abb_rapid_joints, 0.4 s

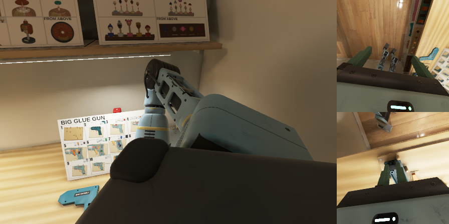R joints -59 131 10 137 40 -35 -20, 205 -301 45, -5 8 -100, 84 54 0, 18. L joints 110 44 -68 97 -81 115 -100, 456 252 429, 0 -1 -100, 41 -91 1, 110. Torso joints 496. Base. Head -70 34. Camera 72 -84 660, 28 -78 -55, -94 -34 0
T_ROB_R: MoveAbsJ [-58.8,131.3,9.8,137.3,40.2,-35.2,-20.2], vmax, fine, tool0;
T_ROB_R: g_MoveTo 18.1;
T_ROB_L: MoveAbsJ [109.6,44.3,-68.3,97.3,-80.9,115.2,-99.8], vmax, fine, tool0;
T_ROB_L: g_MoveTo 110.0;
Set_torso [496.3];
Set_base [0.0,0.0,0.0];
Set_head [-70.3,33.5];

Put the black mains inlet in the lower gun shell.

T_ROB_R: MoveAbsJ [-59.6,131.3,10.2,136.9,39.9,-35.3,-20.0], vmax, fine, tool0;
T_ROB_R: g_MoveTo 13.3;
Set_base [0.2,0.1,0.0];
